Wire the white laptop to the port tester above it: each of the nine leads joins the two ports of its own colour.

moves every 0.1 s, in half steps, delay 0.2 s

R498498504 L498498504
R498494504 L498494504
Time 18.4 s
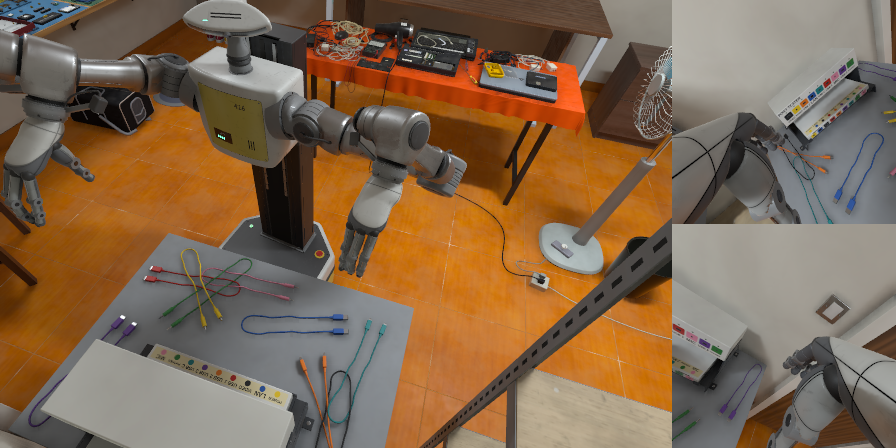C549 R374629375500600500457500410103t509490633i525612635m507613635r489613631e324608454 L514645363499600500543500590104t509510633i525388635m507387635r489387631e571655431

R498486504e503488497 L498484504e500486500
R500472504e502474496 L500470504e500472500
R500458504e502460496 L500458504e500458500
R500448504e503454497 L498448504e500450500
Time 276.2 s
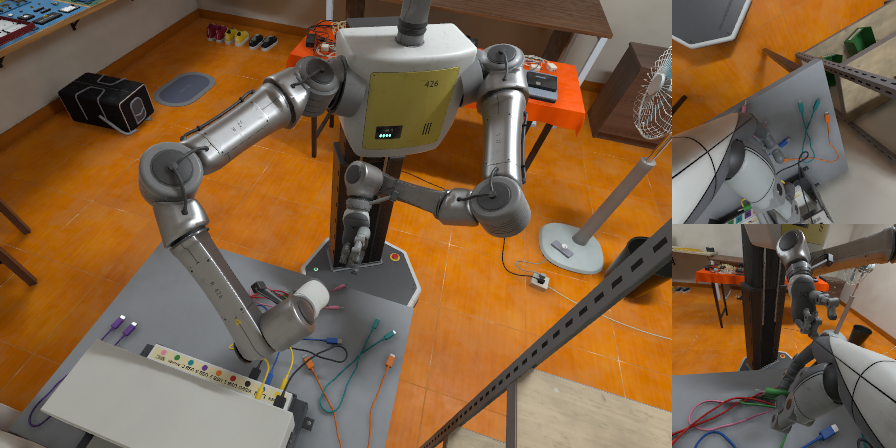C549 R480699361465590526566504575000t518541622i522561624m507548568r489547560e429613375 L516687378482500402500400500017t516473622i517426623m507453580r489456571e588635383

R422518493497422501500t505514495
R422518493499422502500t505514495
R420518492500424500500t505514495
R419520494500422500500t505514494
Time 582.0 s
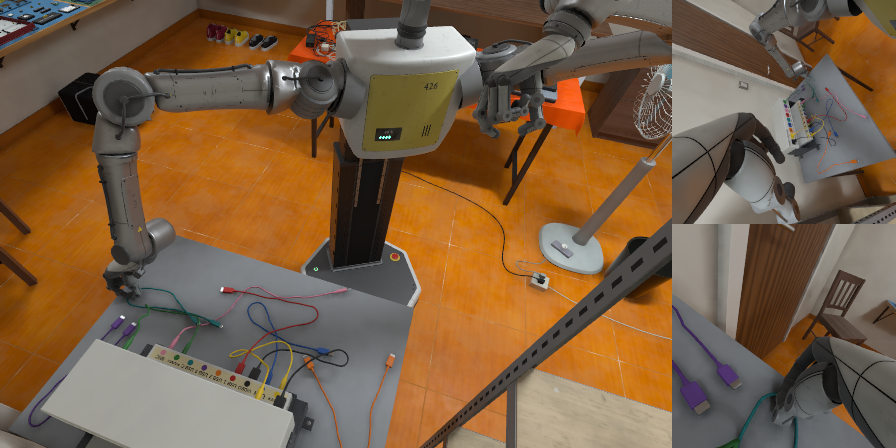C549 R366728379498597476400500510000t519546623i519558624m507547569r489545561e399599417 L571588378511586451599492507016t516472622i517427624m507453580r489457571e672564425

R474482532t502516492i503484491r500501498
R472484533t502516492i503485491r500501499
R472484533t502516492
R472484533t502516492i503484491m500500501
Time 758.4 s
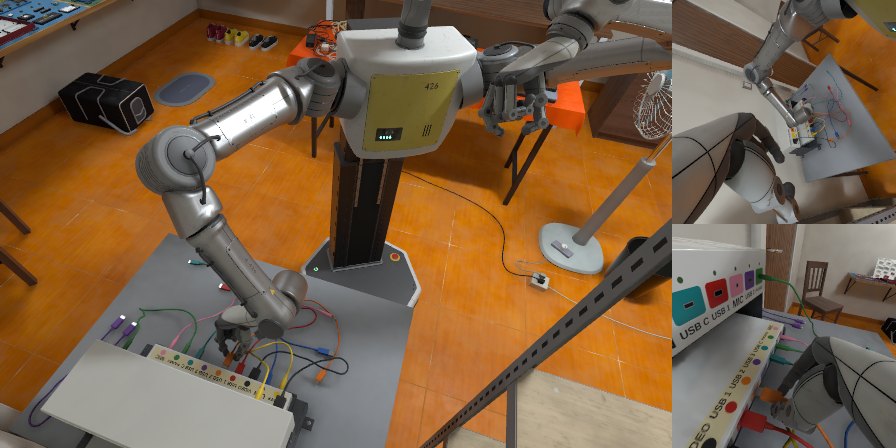C549 R445714334486590459407503537002t516537633i517563635m507549568r489547560e435601371 L575590381508585449600495509016t516472622i517426623m507453580r489457571e677568429

R500498500t503530486
R498498499t503530486
R499498497t503530486
R499498497t503530487
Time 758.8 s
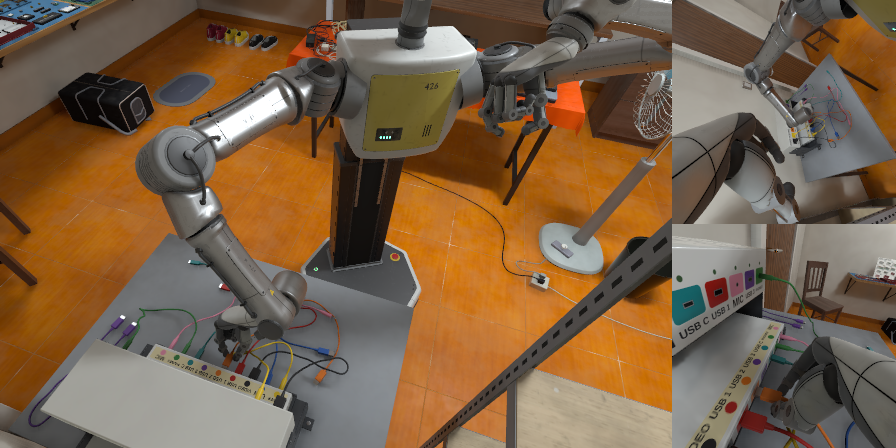C549 R445714334486590459407503537002t516538633i518563635m507549568r489547560e435601371 L575590381508585449600495509016t516472622i517426623m507453580r489457571e677568429

R500498496t503530487
R499498497t503530487
Rt503530486
Rt503530486
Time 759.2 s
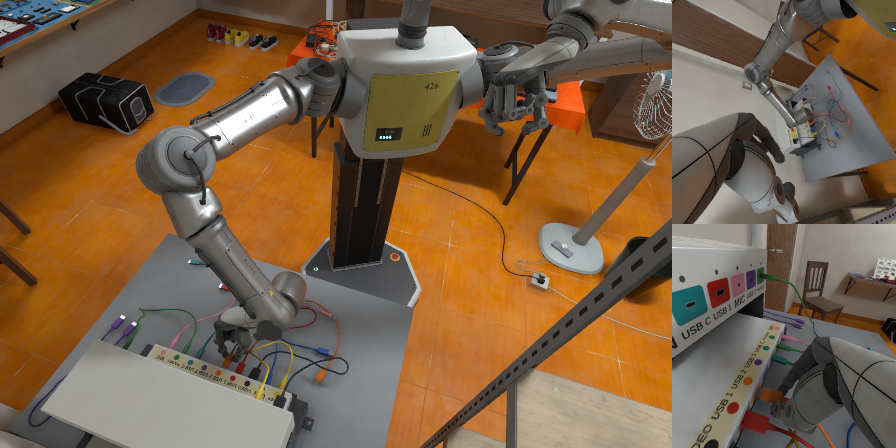C549 R444714334486590459407503537002t516538633i517563635m507549568r489547560e435601371 L575590382508585449600495509016t516472622i517426623m507453580r489457571e677568429

Rt503530487
Rt504534484i507465481
Rt505539479i508460476
R499496497t505540479
R497498497t505540478i509459475
R496498494t505539479
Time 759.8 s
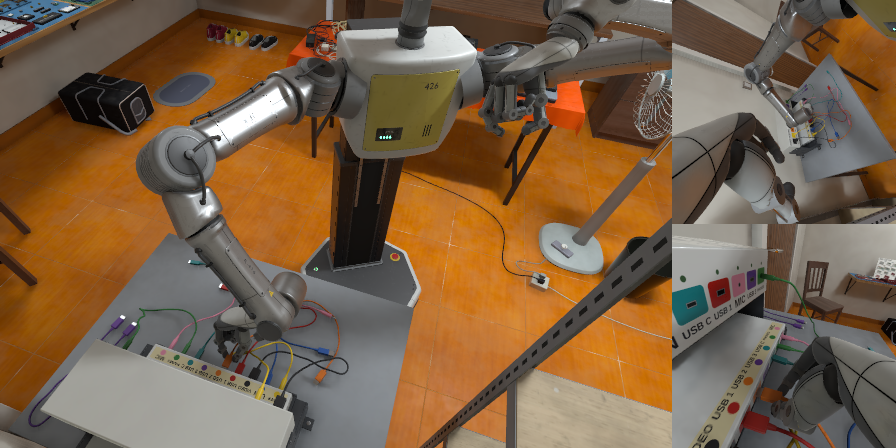C549 R444714333487590459407503537002t517538633i517563635m507549568r489547560e435601371 L575590381508585449600495509016t516472622i517426623m507453580r489457571e677568429

R496498494t505539479
R497498492t505539479
R496498489t505539479
R496498489t505539479
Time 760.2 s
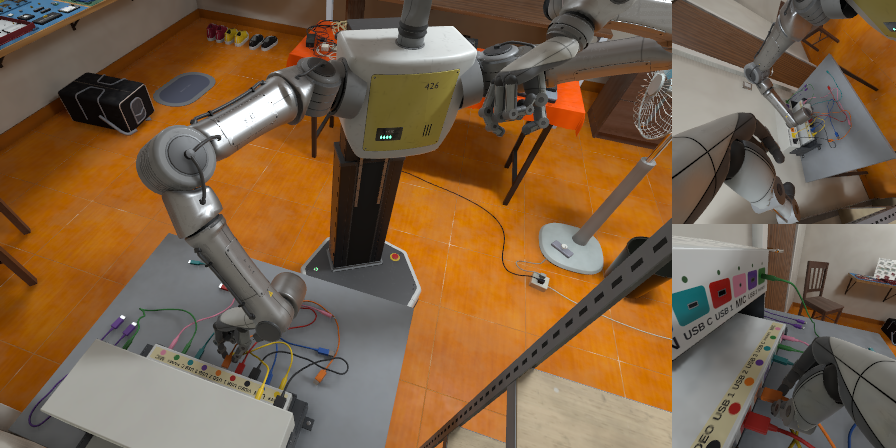C549 R444714333487590459407503537001t517538633i517563635m507549568r489547560e435601371 L575590382508585449600495509016t516472622i517426623m507453580r489457571e677568429

R494498489t505539479
R495498487t505539479
R494498484t505539479
R494498484t505539479
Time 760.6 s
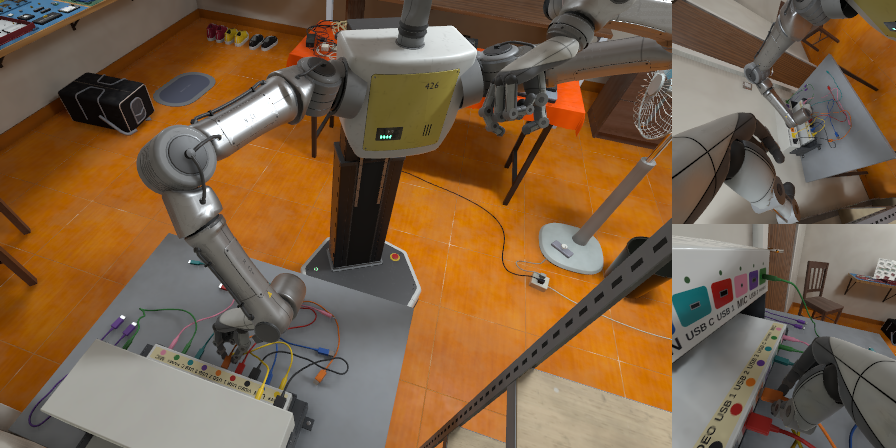C549 R444714333487590459407503537001t517538633i517563635m507549568r489547560e435601371 L575589382508585449600496509016t516472622i517426623m507453580r489457571e677568429

R494498484t505539479
R493498486t505539479
R495498487t505540479
R495498487t505540479
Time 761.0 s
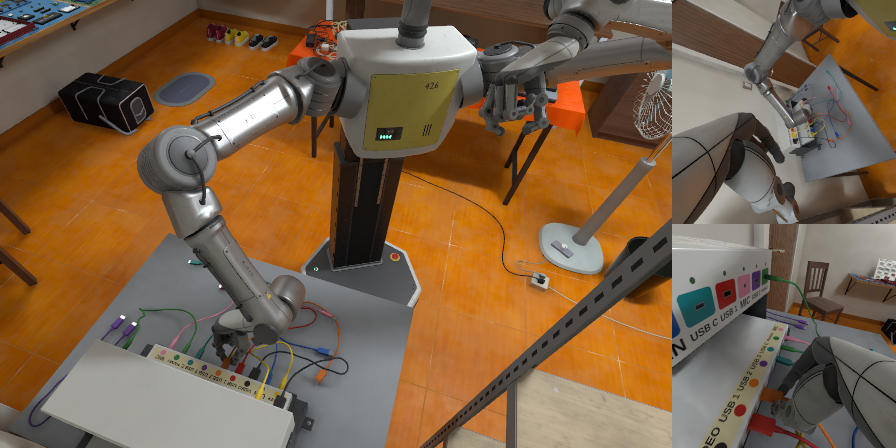C549 R444714331487590459407503537002t517538633i517563635m507549568r489547560e435602371 L575590382508585449600496509016t516472622i517426623m507453580r489457571e677568429

Rt505540479
Rt505540478
Rt505540478
Rt505539479
Rt505537480i509461477
R495498491t504534483i508464480
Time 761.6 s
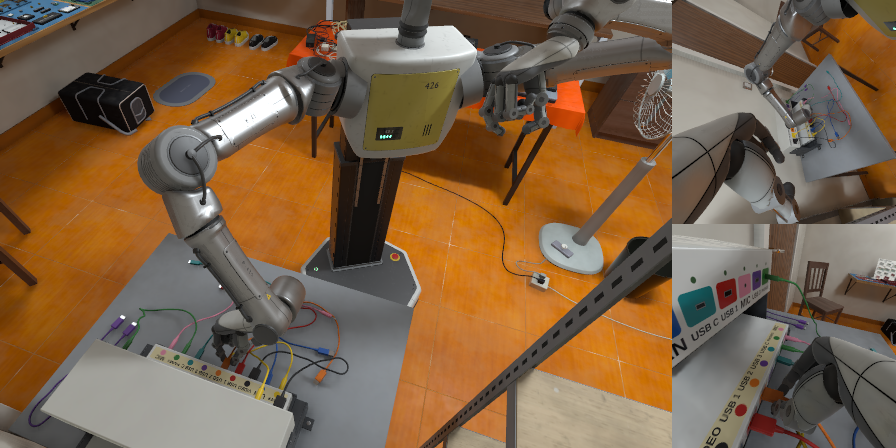C549 R444714331486590459407503537001t517538633i517563635m507549568r489547560e435602371 L575589382508585449600496509016t516472622i517426623m507453580r489457571e677568429

R498498495t504531486i507466483
R498498499t503530487i506468484
R501498503t503528488i506470485
R502498505t503527488i506471486
R502498505t503527489
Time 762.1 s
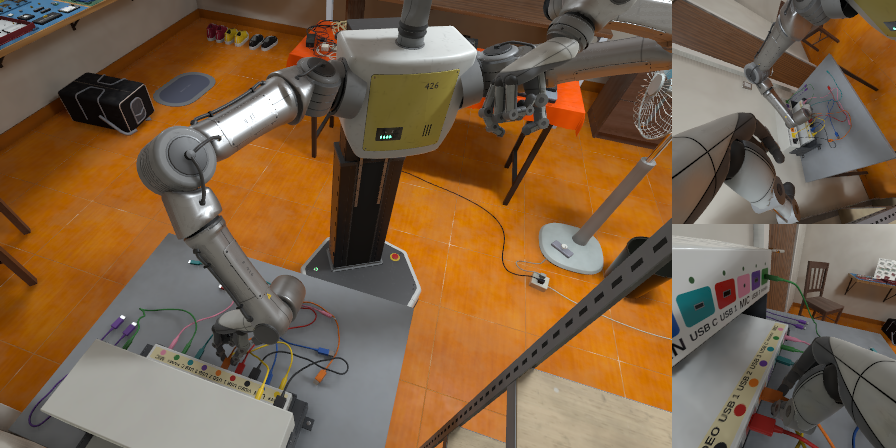C549 R444714332487590459407503537002t517538633i517563635m507549568r489547560e435602371 L575590381508586449600495509016t516472622i517426623m507453580r489457571e677568429

Rt503526489i506472487
Rt503526489
Rt502526489
Rt502525490
Rt502521492i504478491
Rt501508497i502491497
Rt500500499i500501500
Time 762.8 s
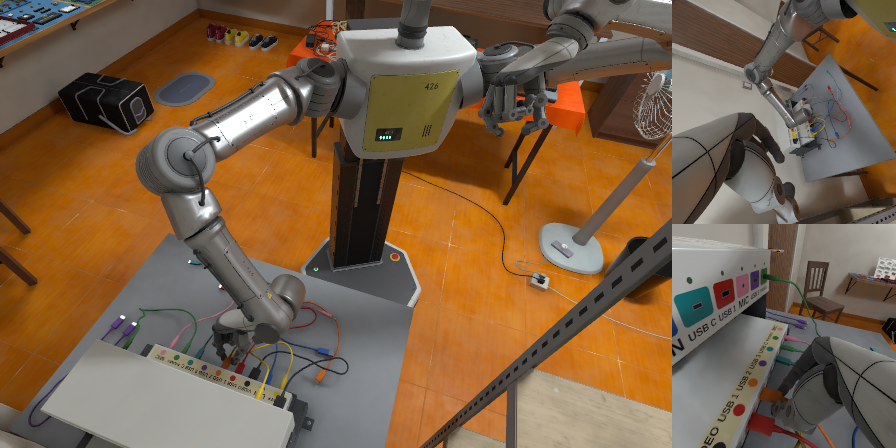C549 R444714332486590458407503537002t516537633i517563635m507549568r489547560e435601371 L575590381508585449600495509016t516472622i517426623m507453580r489457571e677568429

Rt500499500
R503494503
R504478506i499500500
R506458511499502502500
R515442535497504501500
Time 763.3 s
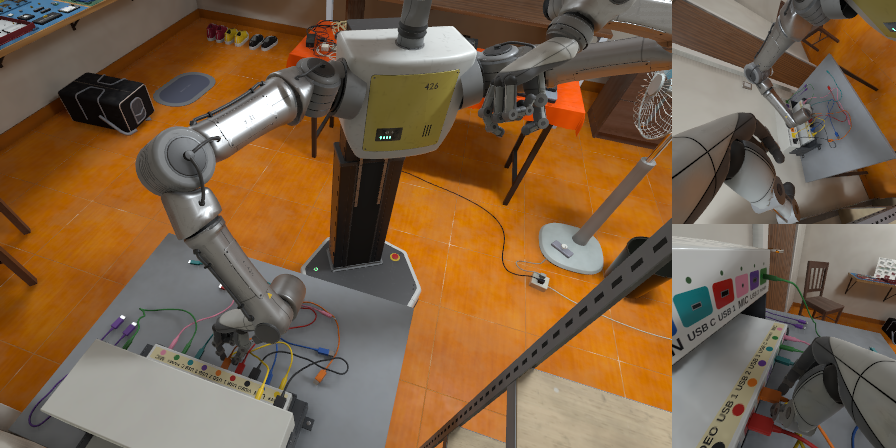C549 R444714332486590459407503537005t516535633i517566636m507549568r489547560e434601371 L575590381508585449600495509016t516472622i517426623m507453580r489457571e677568429

R528436563500506500500t500499500i500500499m500500502r500499503
R546446587500510500500t500499501i500501500m500498507r500499505
R558460595500512500500m500499505r500499506e518482490
R543478568m500498505r500499506e522492486
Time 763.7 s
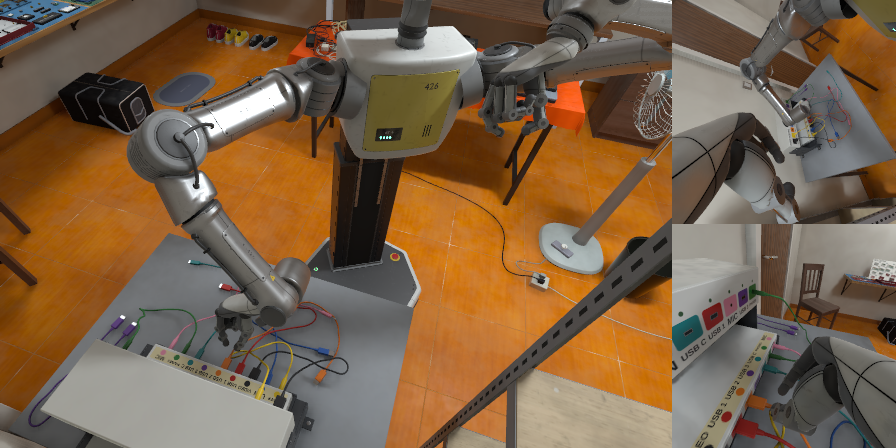C549 R447704339485590458408503539005t516536633i517565635m507549568r489546561e431595374 L575590381508586449600495509016t516472622i517426623m507453580r489457571e677568429

R522490530502504501500m500498504r500499505e513498491
Rm500499504r500498504e503508497
hold
Rm500501502
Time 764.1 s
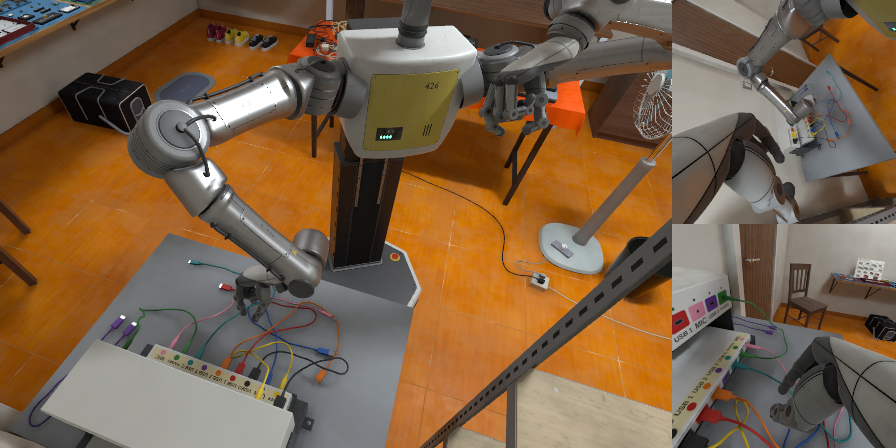C549 R455699352483590459410503544005t516535634i517567636m507546576r489545569e434592373 L575590381508586449600495509016t516472622i517426623m507453580r489457571e677568429

hold
Rt499496501i499505501
Rt497483503i499520503m500500501
Rt495468502i499534501
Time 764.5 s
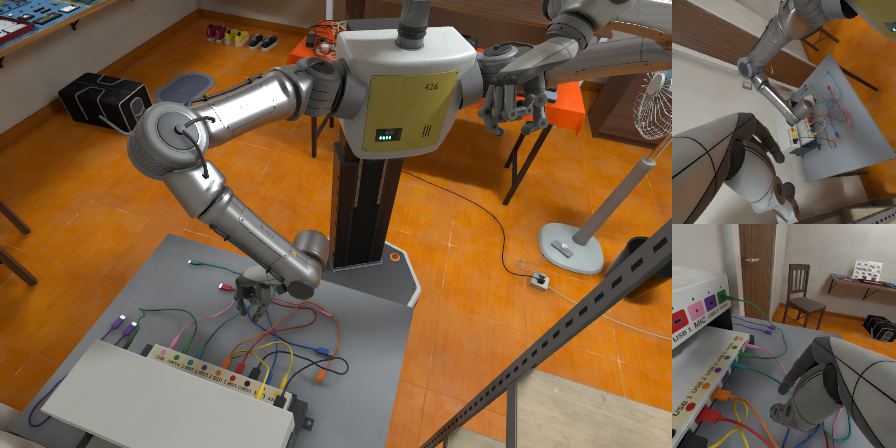C549 R455699352483590460411503545005t516535634i517567636m507546579r489543571e433593374 L575590381508586449600495509016t516472622i517426623m507453580r489457571e677568429

Rt494463498i500536497m500500501
Rt496473496i501524496m500501501
hold
hold
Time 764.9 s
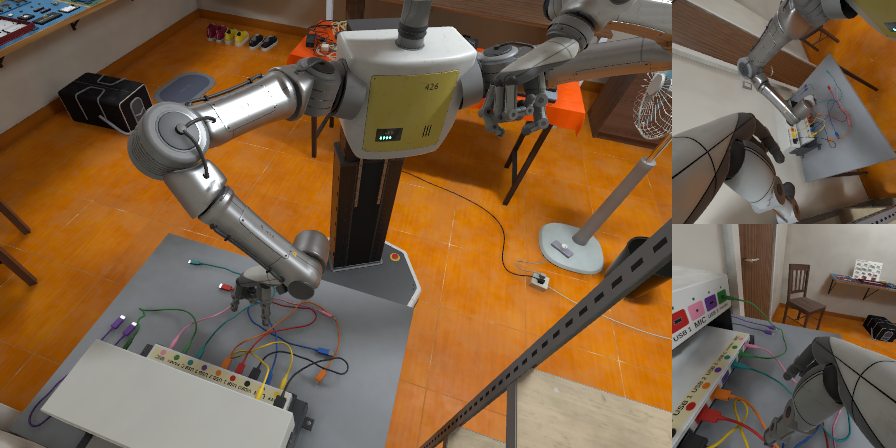C549 R455699352483590460411503545054t511504637i516601637m507546580r489543571e433593373 L575590381508586449600495509016t516472622i517426623m507453580r489457571e677568429

hold
hold
hold
hold
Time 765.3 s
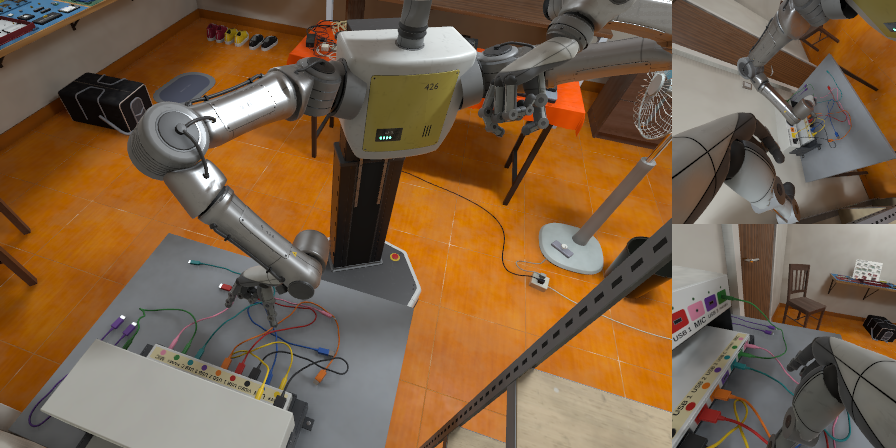C549 R455699352483590460411503545073t509490633i517612634m507547580r489543571e433593373 L575590381508585449600495509016t516472622i517426623m507453580r489457571e677568429

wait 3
R550502521500508500500t501504501i500494501
R602506538498516499500t501507501i500491501
R629510539499518502500t502510501i500489501e606542432
R630516529499518502500t502510500i500490500e612548439
R627526501500518500500t502509500i500490498e614550449
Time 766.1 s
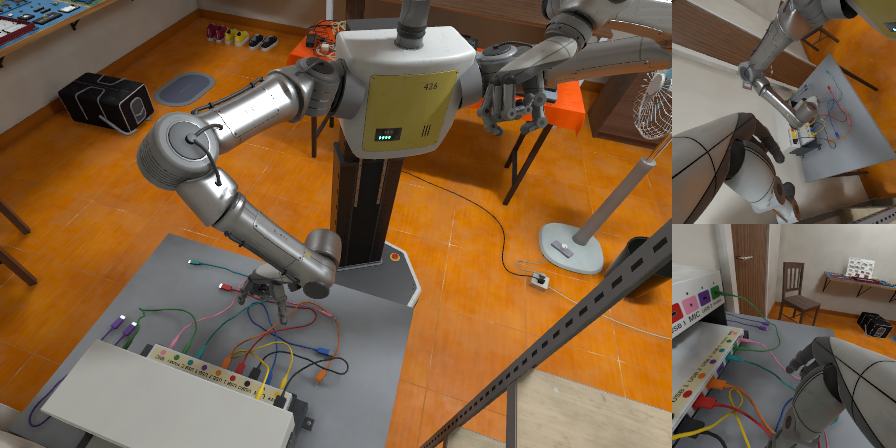C549 R464699356481590460413504549066t509494634i517606635m507547580r489543571e440596368 L574589382509585449599495509016t516472622i517426623m507453580r489457571e677568429

R620538474501516498500t502509497i500490494
R608546446501514498500t502509493i499490491
R595552431501512498500t503510490i500491490
R578562435499510497500t502509491i500491494
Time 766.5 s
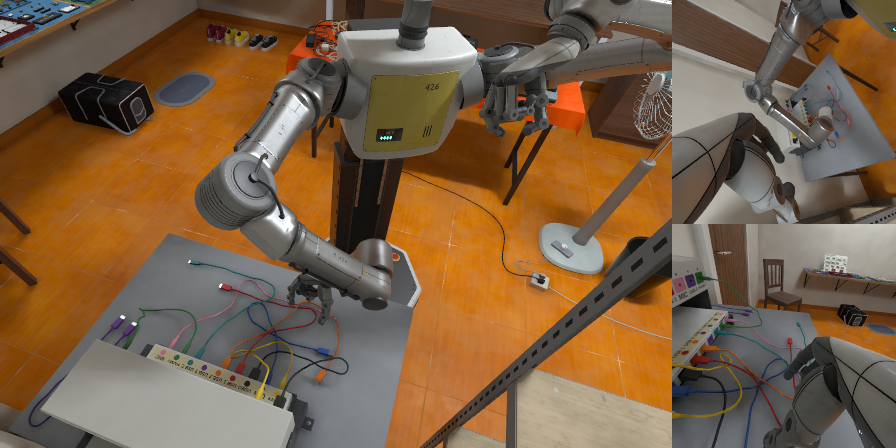C549 R490705356475589463420503560045t512507634i517591633m507547580r489543571e463606358 L575590381508586449600495509016t516472622i517426623m507453580r489457571e677568429

R558570450499506497500t502509495i501491498
R533564471t501508498i501490500
R512550488498500499500t501506499i501495500
R501530498t501505500i501496500
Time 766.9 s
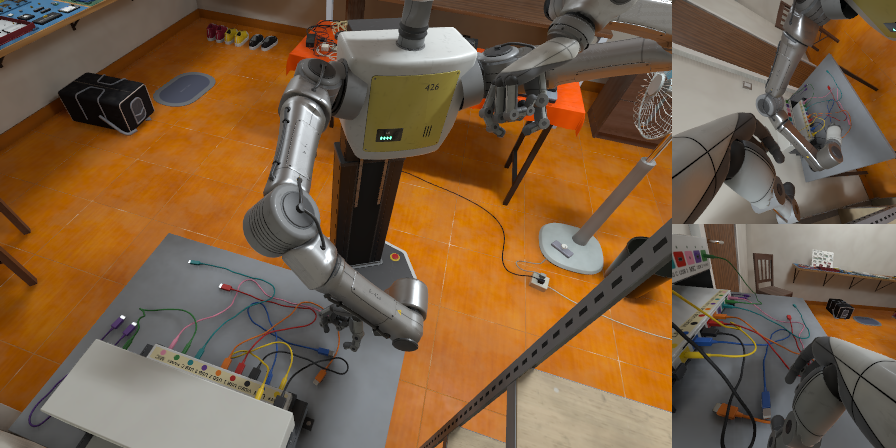C549 R507717344472590466425502566026t515520623i517578624m507547580r489543571e480619355 L575590381508586449600495509016t516472622i517426623m507453580r489457571e677568429

Rt500504500
Ri500498500
Rt500500499
Rt500505499i500494498m500500499r500500499
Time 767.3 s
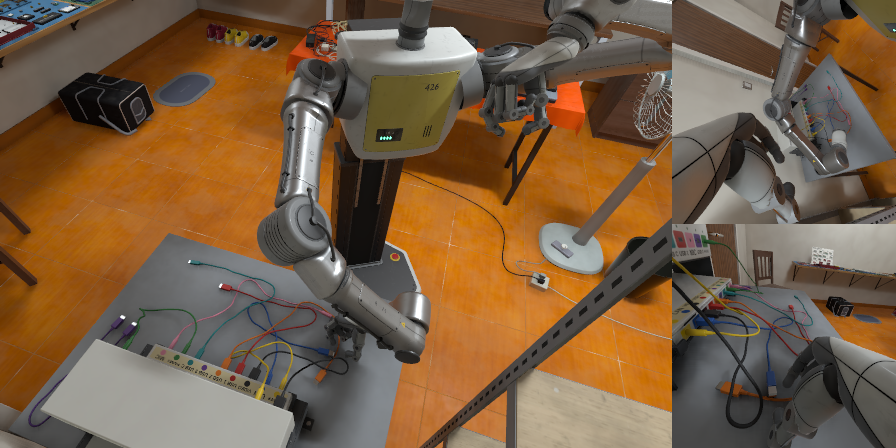C549 R508725342472590465425502566016t516527622i518572624m507547580r489543571e483625355 L575590382508585449600495509016t516472622i517426623m507453580r489457571e677568429

Rt500501500i500499500m499500500r500500501
R497498501t500501500i500499500r500500501
Rt500500501i500503501
hold
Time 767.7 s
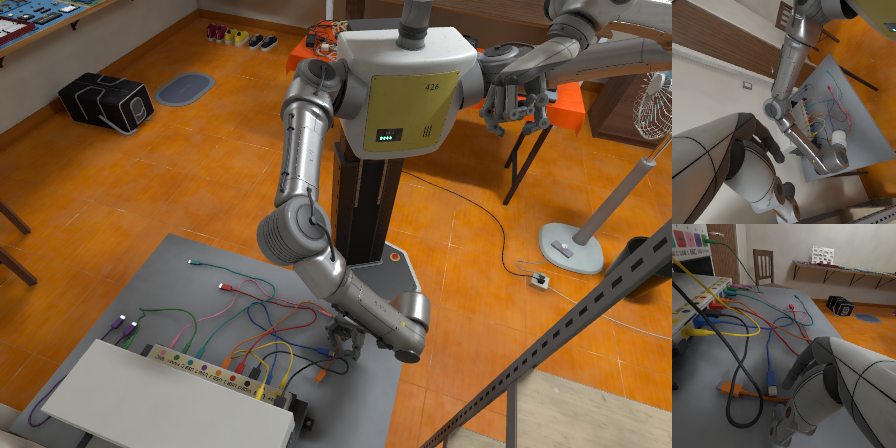C549 R508725342473590465425503566011t516530622i518568623m507547580r489543571e483625355 L575590381508585449600496509016t516472622i517426623m507453580r489457571e677568429

hold
R487500485t500501500m501500500
R476500471498498499500
R469500462
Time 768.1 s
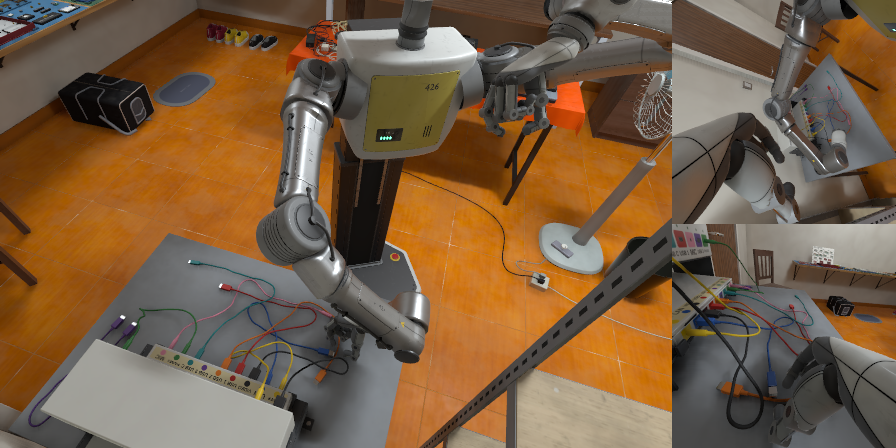C549 R508724342473590465425503566013t516530622i518571624m506547580r489543572e483624355 L575590381508585449600496509016t516472622i517426623m507453580r489457571e677568429

R468502459501498498500
R469508462501498498500
R475512469
R482516476
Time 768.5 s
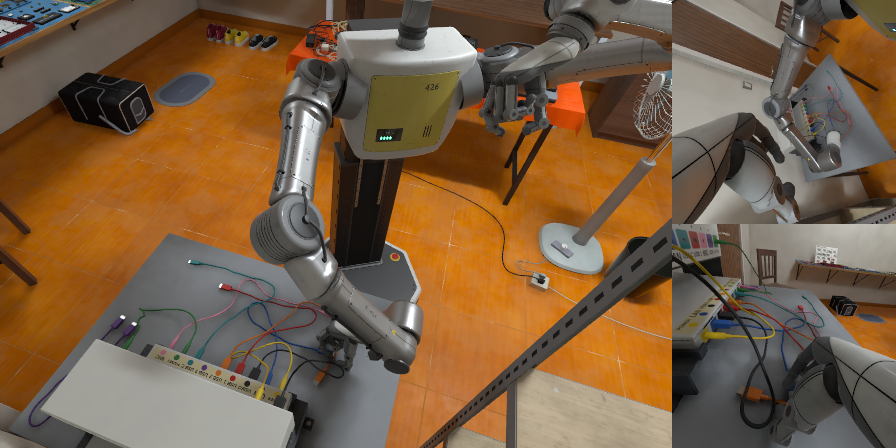C549 R503725334474590465424503565012t516531622i518571624m507547580r489543572e480624355 L575590381508585449600496509016t516472622i517426623m507453580r489457571e677568429

R485516484
R492512494
R496504498
Ri499501501
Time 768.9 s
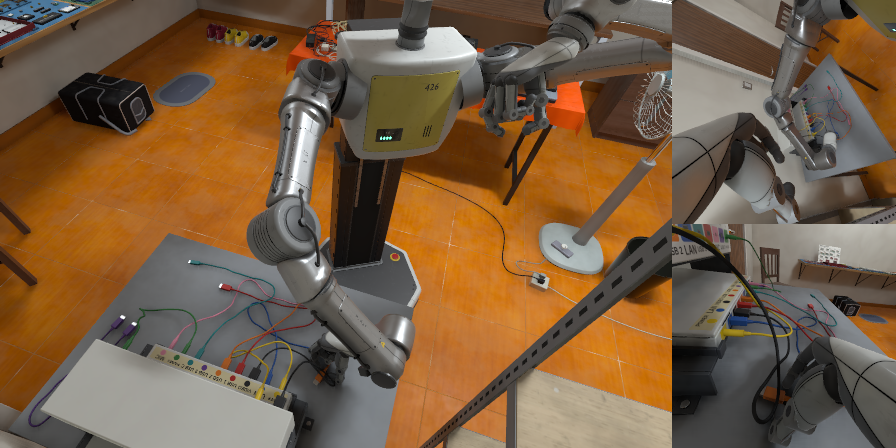C549 R499728329474590465424503565012t516531622i518571623m507547580r489543572e479626356 L575590381508585449600496509016t516472622i517426623m507453580r489457571e677568429

hold
Rt500502500i499499501 Lt500499500i500501500
Rt501505500i500496501 Lt500497500i500503500r500500499
Lt500499500i500501500r501500500
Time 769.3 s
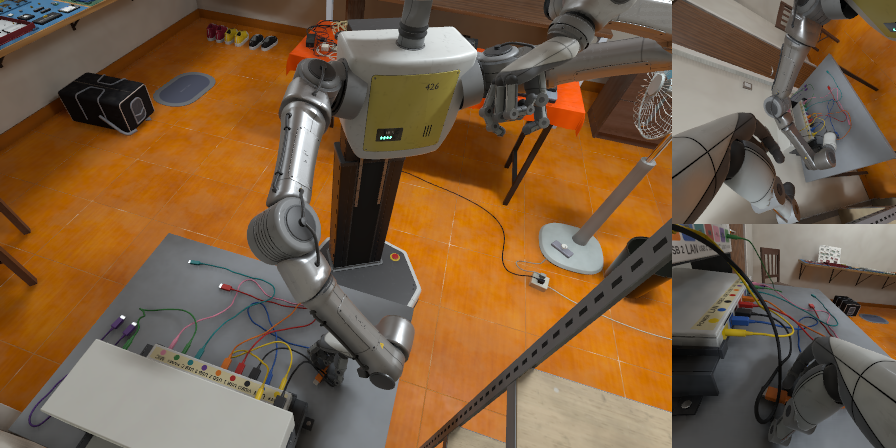C549 R498728328474590465424503565011t516531622i518570623m507547580r489543572e479626356 L575590382508585449600496509016t516472622i517426623m507453580r489457571e677568429

R499504502t501505500i501496501 Lr500500501
Rt501505500i501496501 Lr500500501
Rt500501500i500498500
Rt501508497i501493497m500500499r500500498
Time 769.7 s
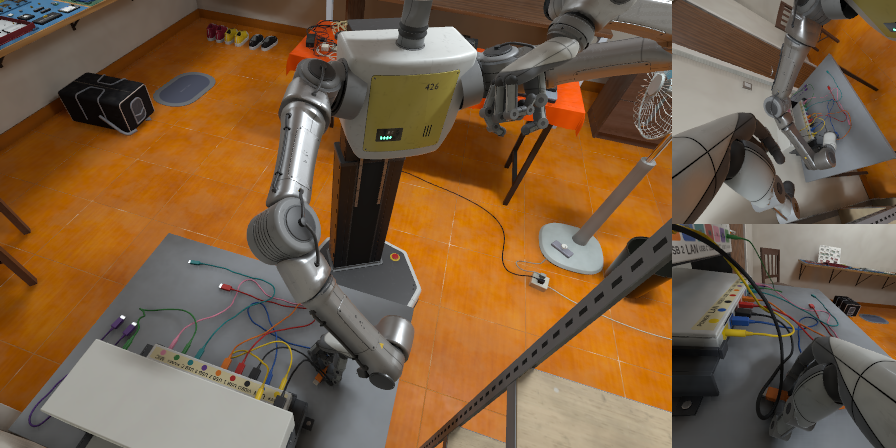C549 R498728328474590465424503565005t517536622i519566623m507547580r489543572e479626356 L575590382508585449600496509014t516471622i518428623m507453580r490457571e677568429

Rt501516494i502485493m500500496r500500497
Rt503522491i504480489r500500497
Rt502521491m500500497r500500497
Rt502521491m500500497r500500497
Rt502521492m500500497r500500497
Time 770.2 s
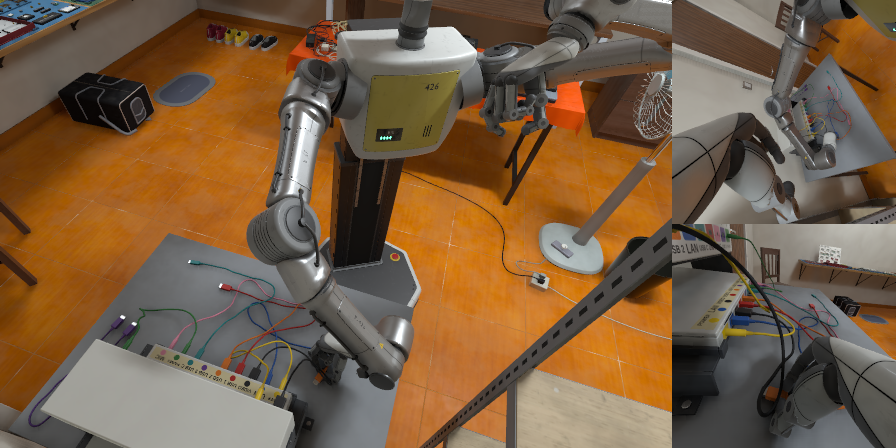C549 R498728328474590465424503565001t518538622i519564623m507547577r489543569e478626356 L575590381508585449600496509015t516471622i518428623m507453580r489457572e677568429

R499502502t502521492m500500497r500500497 L497502501
R499496502t502521491m500500497r500501497 L488516492509490500500
R500488504t502521491m500500497r500501497 L477536483522478501500
R511484518t502519492i504482491m500500497r500501497 L459566470538462504500
